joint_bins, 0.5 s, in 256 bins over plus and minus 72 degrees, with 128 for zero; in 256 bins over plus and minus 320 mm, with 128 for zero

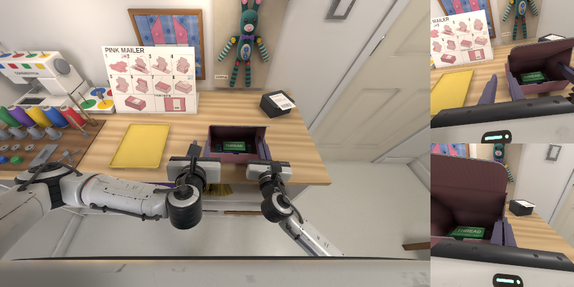R joints -6 24 -37 115 -57 -48 76, 517 -173 91, 99 -6 -16, -7 -100 -4, 2. L joints 52 25 -93 127 -13 -101 89, 463 47 136, 89 -3 -45, -3 -100 1, 30. Torso joints 389. Base. Head 0 52. Camera 145 0 550, 61 0 -79, 0 -100 0

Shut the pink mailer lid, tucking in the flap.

128 128 128 128 128 128 128 0 166 146 144 124 216 162 57 89 128 128 128 128 128 128
